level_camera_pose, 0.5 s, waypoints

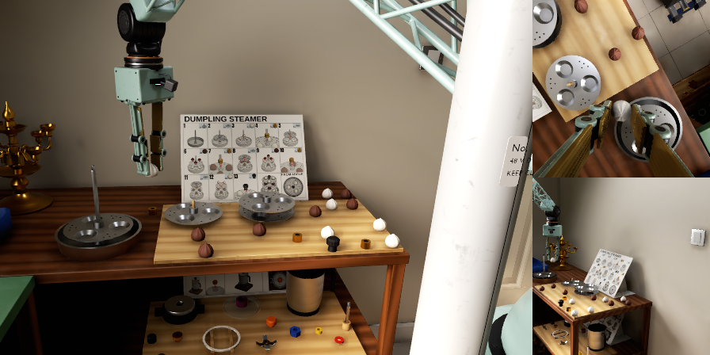R -287 334 1070, 1 100 -1, -49 0 -87, 36. Camera 546, 1 32 95, 100 -3 0
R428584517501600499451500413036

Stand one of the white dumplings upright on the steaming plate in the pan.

R403567522500600501450501414030
